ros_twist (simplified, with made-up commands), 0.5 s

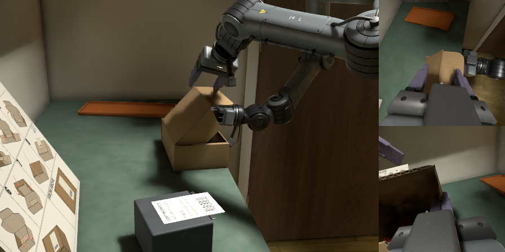R 464 -97 898, 99 -5 12, -4 -100 -5, 6. L 447 -25 1000, 21 -64 -74, -97 -2 -26, 64. Base. Camera 691 1007 1242, -18 -93 -33, -98 19 2

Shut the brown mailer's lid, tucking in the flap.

right_twist: {linear: {x: 0.000, y: 0.000, z: 0.000}, angular: {x: 0.00, y: 0.00, z: 0.00}}
right_gripper: {position: 0.004}
left_twist: {linear: {x: 0.020, y: 0.000, z: -0.069}, angular: {x: -0.01, y: -0.03, z: 0.00}}
left_gripper: {position: 0.044}
cmd_vel: {linear: {x: 0.000, y: 0.000}, angular: {z: 0.000}}
